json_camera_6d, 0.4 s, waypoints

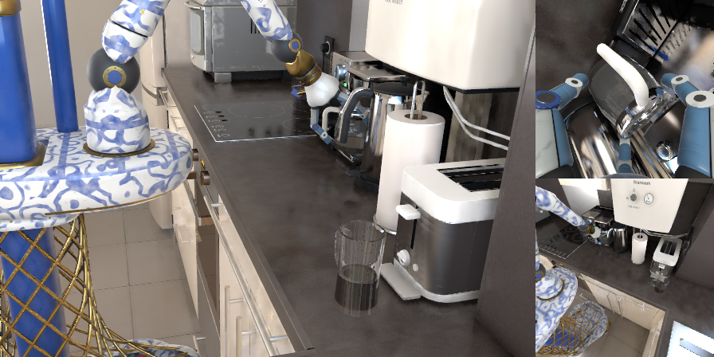R 199 -146 1395, 61 64 46, 74 -67 -5, 113, tips 0 -65 147, 56 32 147, -56 33 147. Camera 495, 2 -93 -38
{"arm": {"position": [0.199, -0.146, 1.395], "rotation": [-0.275, -0.375, 0.885, 0.740, -0.671, -0.054], "gripper": 0.113, "thumb": [0.000, -0.065, 0.147], "index": [0.056, 0.032, 0.147], "middle": [-0.056, 0.033, 0.147]}}

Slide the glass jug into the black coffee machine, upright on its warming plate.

{"arm": {"position": [0.188, -0.145, 1.392], "rotation": [-0.278, -0.369, 0.887, 0.561, -0.812, -0.162], "gripper": 0.114, "thumb": [0.000, -0.065, 0.147], "index": [0.056, 0.032, 0.147], "middle": [-0.056, 0.033, 0.147]}}
